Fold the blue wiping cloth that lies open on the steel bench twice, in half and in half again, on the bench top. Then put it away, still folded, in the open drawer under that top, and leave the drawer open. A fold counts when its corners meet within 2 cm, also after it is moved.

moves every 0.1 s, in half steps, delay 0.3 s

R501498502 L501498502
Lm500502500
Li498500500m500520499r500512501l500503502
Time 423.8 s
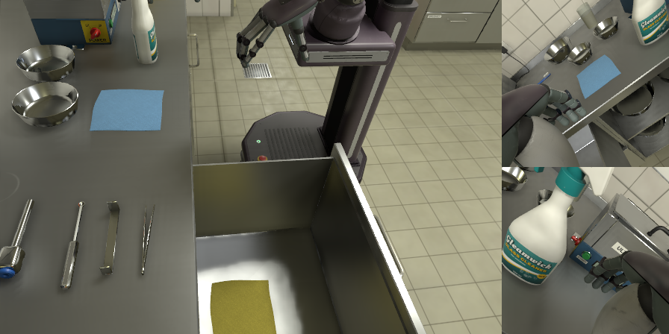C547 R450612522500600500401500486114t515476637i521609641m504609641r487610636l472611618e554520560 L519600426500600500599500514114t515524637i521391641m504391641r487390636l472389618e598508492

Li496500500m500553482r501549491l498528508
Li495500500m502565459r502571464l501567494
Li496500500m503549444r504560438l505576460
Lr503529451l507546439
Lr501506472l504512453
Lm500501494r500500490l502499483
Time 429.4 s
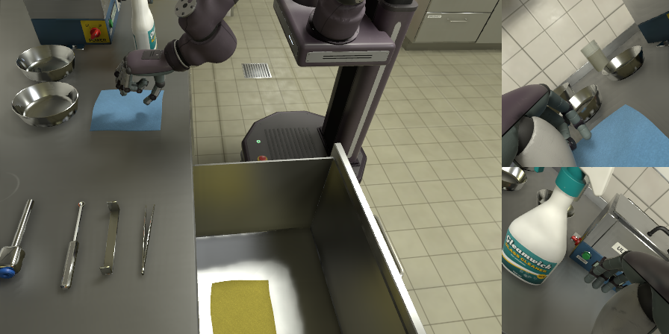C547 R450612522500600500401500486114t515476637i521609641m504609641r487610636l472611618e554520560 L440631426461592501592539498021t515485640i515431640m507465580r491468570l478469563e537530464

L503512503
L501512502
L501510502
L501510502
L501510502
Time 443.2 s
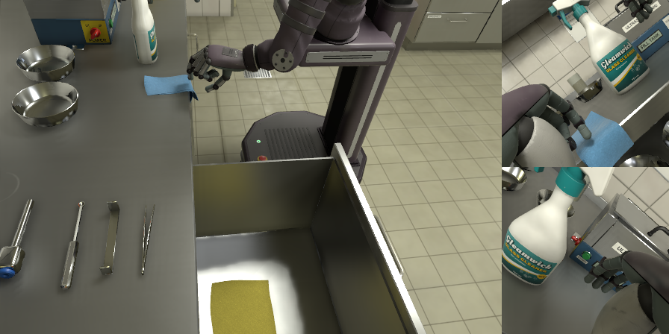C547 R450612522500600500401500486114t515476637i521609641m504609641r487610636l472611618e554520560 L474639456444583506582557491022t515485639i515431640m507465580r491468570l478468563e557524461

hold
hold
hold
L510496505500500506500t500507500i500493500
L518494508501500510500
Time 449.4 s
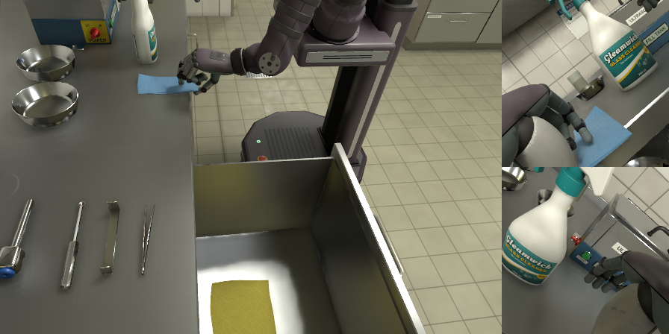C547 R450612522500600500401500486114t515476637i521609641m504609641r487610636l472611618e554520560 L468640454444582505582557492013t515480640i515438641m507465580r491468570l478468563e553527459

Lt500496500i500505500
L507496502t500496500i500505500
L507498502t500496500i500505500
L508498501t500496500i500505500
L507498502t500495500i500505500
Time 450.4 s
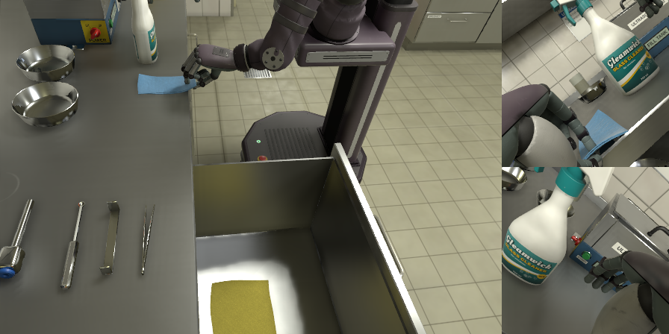C547 R450612522500600500401500486114t515476637i521609641m504609641r487610636l472611618e554520560 L469637454443582505582557492000t515470640i515450642m507465580r491468570l478468563e555525461

Lt501492497i502511496m500500499r500500499l500500499
L503500503t501488496i502516494m500500496r500500496l500500497
Lt501485496i503518493
Lm500500496r500500496l500500497
Lm500500496r500499496l500499497
L500498503500500497500m500500496l500499497
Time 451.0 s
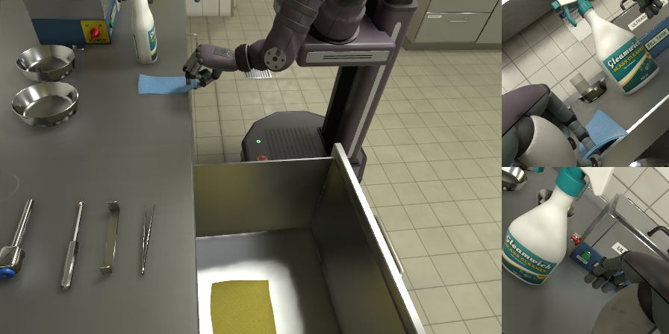C547 R450612522500600500401500486114t515476637i521609641m504609641r487610636l472611618e554520560 L470637454443582505582557492000t515469640i515452642m507465579r491468569l478468562e555525461

L491480502499500493500m500500496r500499497l500499497
L479460500500502487500m500500496r500499497l500499497
L466448498498502483500t501485495m500500496r500499497l500499497
L456446495497500481500m500500496r500499497l500499497
L448450495497500479500m500499496r500499497
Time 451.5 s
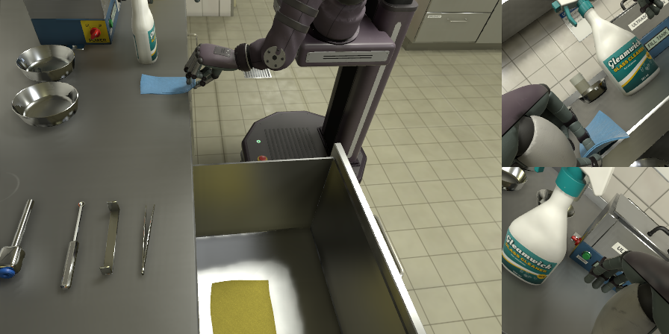C547 R450612522500600500401500486114t515476637i521609641m504609641r487610636l472611618e554520560 L469636454444583505582556492000t515468641i515453642m507464572r491467563l478467557e555524461

L439456494496500477500r500499498l499499498
L434470491497500479500m500499498r500498499l499498499
L433486492496498480500
L435504492497498484500
L439516494497498487500
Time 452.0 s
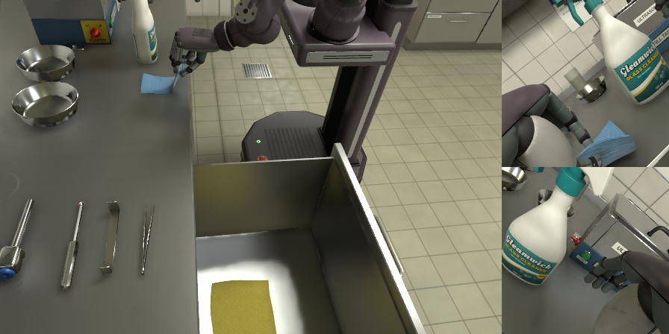C547 R450612522500600500401500486114t515476637i521609641m504609641r487610636l472611618e554520560 L461627452456590505589544490000t515469640i515453642m507463566r491465558l477466553e557518469

L449526493498498491500
L458530497499500493500
L469534498499500496500
L476534500499500496500
L486526499
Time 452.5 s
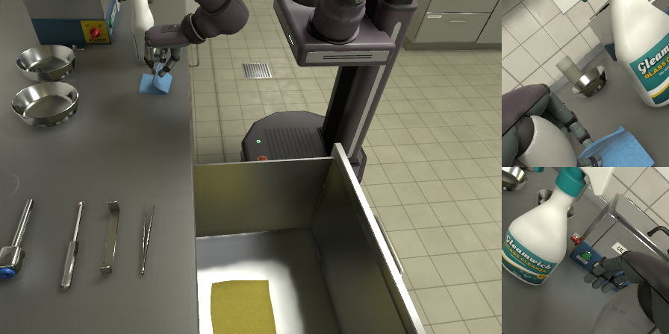C547 R450612522500600500401500486114t515476637i521609641m504609641r487610636l472611618e554520560 L446629450468595503594532490000t515469640i515453642m507463566r491463558l477464552e545522469

hold
hold
hold
hold
hold
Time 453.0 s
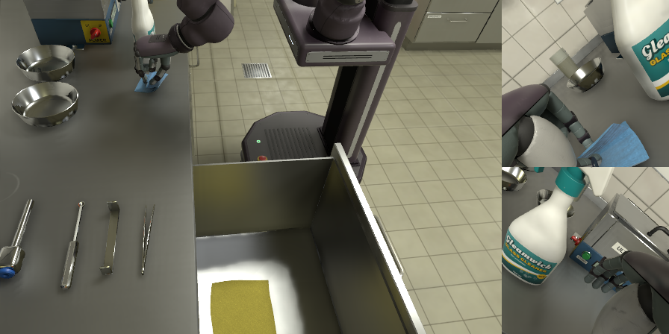C547 R450611522500600500401500486114t515476637i521609641m504609641r487610636l472611618e554520560 L442634449470595503595530490000t515468640i515453642m507463566r491463558l477464552e541525468

L501502504t501485496
L498500504500500503500t500494498i501505496m499501502r500502502l501501502
L495500504t500511500i500485499m499501505r500504508l501503507
L494498502501500504500t500523500i499473499m499502511r500502509l500502507
L494492502501500507500t500526500i499472500m500501507r500501508l500503507
L497486503501500507500t500522499i500483500m500500508r500501506l500502505
L497478503501500510500t500515498m500500505
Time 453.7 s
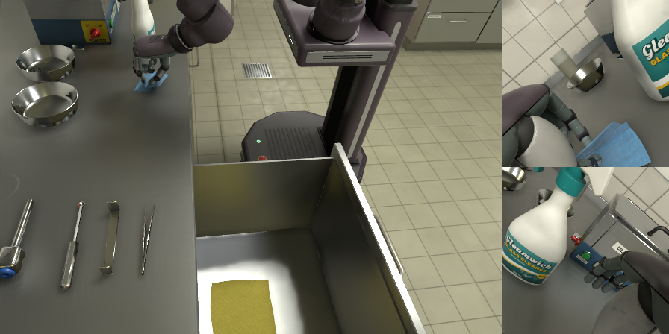C547 R450612522500600500401500486114t515476637i521609641m504609641r487610636l472611618e554520560 L441634449469595503595531490001t515472640i515447641m507464569r491467563l478466556e541526467

L497470503501500510500t500510498
L495466504501500510500t500505499
L495468504499500508500t500496501
L493476514500504506500t500492501
L491484523500506503500t500493501
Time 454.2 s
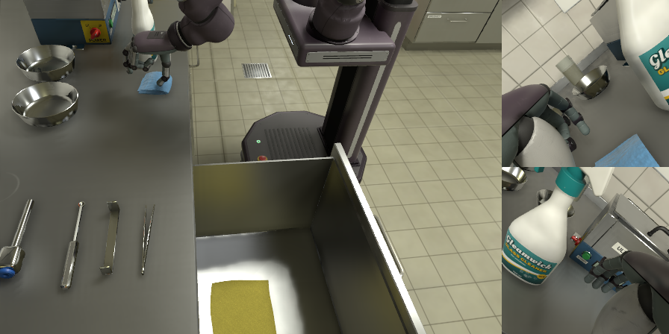C547 R450612522500600500401500486114t515476637i521609641m504609641r487610636l472611618e554520560 L440630450464593504593536490041t515500638i515423641m506465580r491468570l478469563e542526466

L490490543501512502500
L489492552500514500500
L494494542t500499500
L497494524500506500500
hold
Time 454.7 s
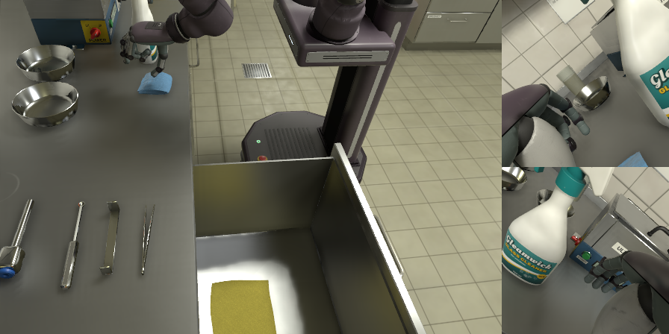C547 R450612522500600500401500486114t515476637i521609641m504609641r487610636l472611618e554520560 L437626455461592506591539485034t515493639i515423641m506465580r491468570l478469563e543524468

hold
hold
L518502503
L531506502
L530514501
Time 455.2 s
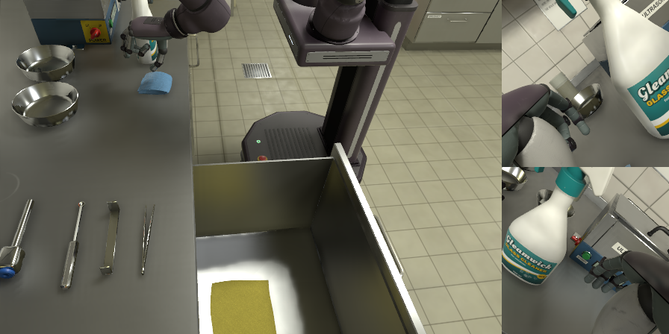C547 R450612522500600500401500486114t515476637i521609641m504609641r487610636l472611618e554520560 L437626458461592507590539483033t515492639i515423641m506465580r491468570l478469563e543524468

L517520501
L507532502
L504538502
L512530495500500503500
L524512485501500507500
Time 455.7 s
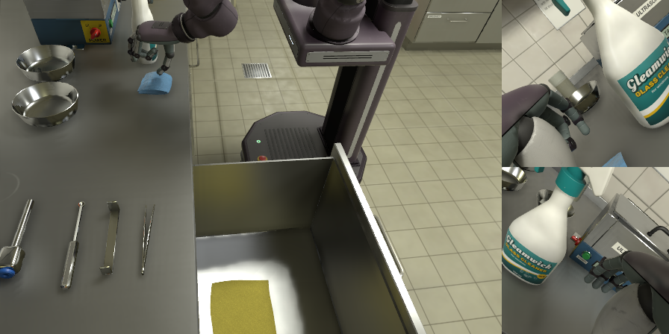C547 R450612522500600500401500486114t515476637i521609641m504609641r487610636l472611618e554520560 L441630458461592507590539483033t515492639i515423641m506465580r491468570l478469563e544524467

L542502472502500511500
L555500460502500514500t499504501
L563500454503500516500t499505501
L565498449503500516500t498507501
L566500451504500517500
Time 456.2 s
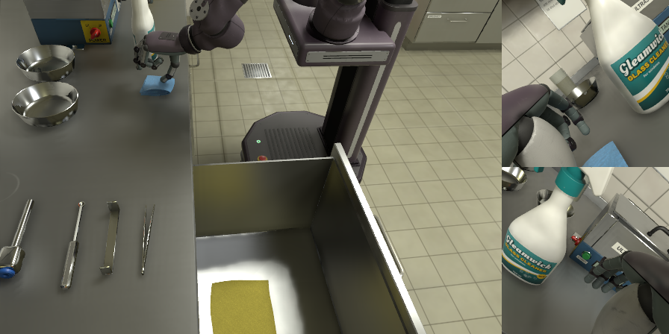C547 R450612522500600500401500486114t515476637i521609641m504609641r487610636l472611618e554520560 L445633455458590508589543483029t516489639i515423641m506465580r491468570l478469563e545526464

L563500451503500516500t499508500
L554502459502500514500
L540498470502500511500t499509500
L527486485504500510500
L518472493502500511500t499508500
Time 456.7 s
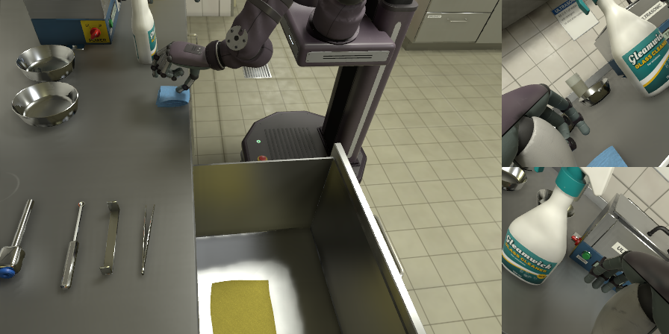C547 R450612522500600500401500486114t515476637i521609641m504609641r487610636l472611618e554520560 L457632445447584509583554485030t515490640i515423641m506465580r491468570l478469563e551527460

L511460498502500511500t499507499
L508456501502500511500
L504464502502500509500t500498500
Lt501495500
L501492502t501495500
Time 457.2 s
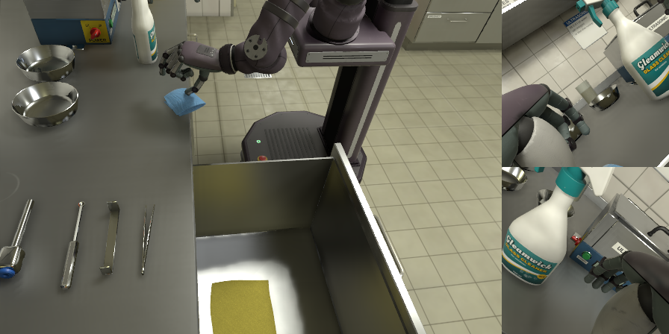C547 R450612522500600500401500486114t515476637i521609641m504609641r487610636l472611618e554520560 L461627441440580510578561486039t514498639i515423641m506465580r491468570l478469563e555527459

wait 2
Lt500499500
L510498502500500503500
L548498498501500510500
L590498494503500516500
L607500492503500519500
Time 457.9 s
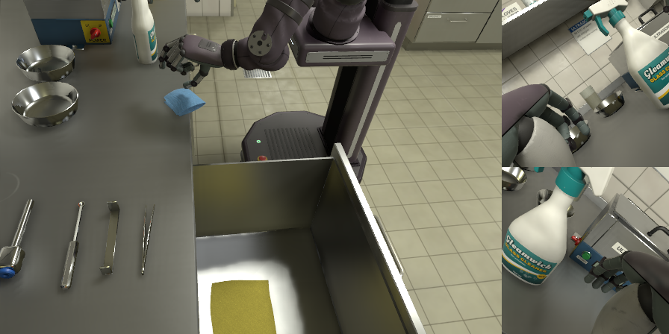C547 R450612522500600500401500486114t515476637i521609641m504609641r487610636l472611618e554520560 L461624441438578511576563486034t515493639i515423641m506465580r491468570l478469563e557525460

L595502494504500520500
L563514493503500519500
L534530494503502516500
L515554495503502513500
L507570496503502513500
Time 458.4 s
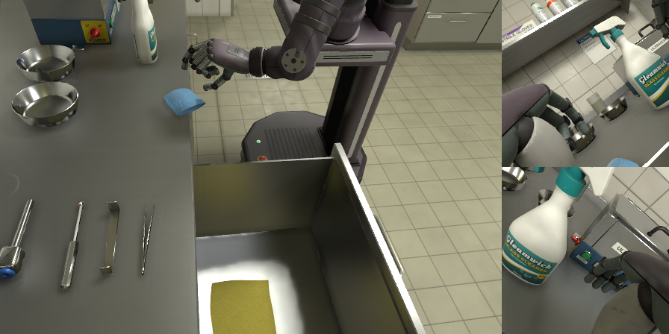C547 R450611522500600500401500486114t515476637i521609641m504609641r487610636l472611618e554520560 L476624440430571512570571487033t515492639i515423641m506465580r491468570l478469563e562525458

L505566496
L500548497501500507500
L486526499
L470512499
L454504495
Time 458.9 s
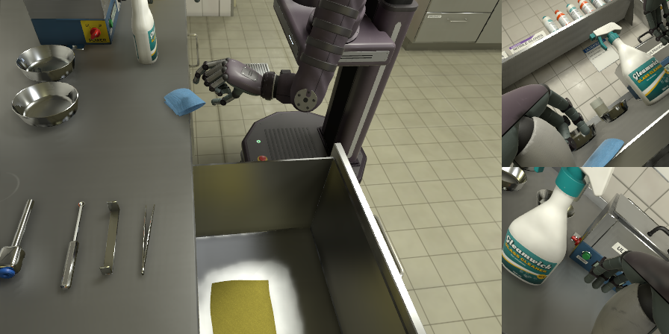C547 R450612521500600500401500486114t515476637i521609641m504609641r487610636l472611618e554520560 L481636438423563514561578488033t515492639i515423641m506465580r491468570l478469563e558539447

L445500495
L459496496
L479498500
hold
hold
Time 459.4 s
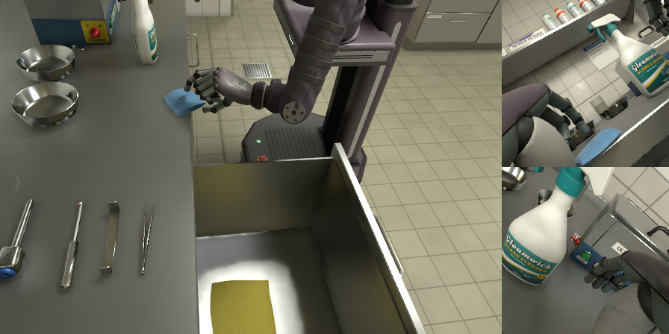C547 R450612522500600500401500486114t515476637i521609641m504609641r487610636l472611618e554520560 L474638437423562515560579488033t515492639i515423641m506465580r491468570l478469563e555542445

hold
L501490502t500497500i500506499
L501482502
L501476502i500506500
L503478503t500498500i500504500
L504484502t500498500i500504500
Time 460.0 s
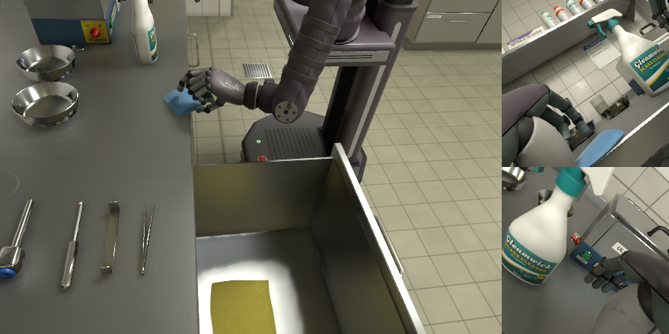C547 R450612522500600500401500486114t515476637i521609641m504609641r487610636l472611618e554520560 L471638437423562514561579488032t515492639i515425641m506465580r491468570l478469563e554543445

L506490500t500503500i500505500
L506496500i500505500
L506498500i500504500
L506500500t500502500i500505500
L507500502i500505500
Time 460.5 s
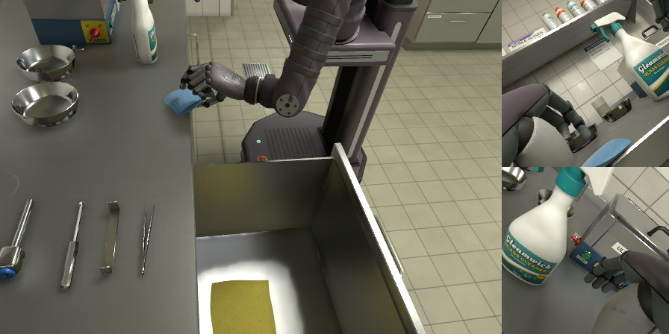C547 R450612522500600500401500486114t515476637i521609641m504609641r487610636l472611618e554520560 L471635437423562514561579488025t515489639i515433640m506465580r491468570l478469563e555540447

Lt500501500i500505500
L507498502t500501500i500505500
Lt500501500i500505500
L506498500t500501500i500505500
L504498502t500501500i500505500
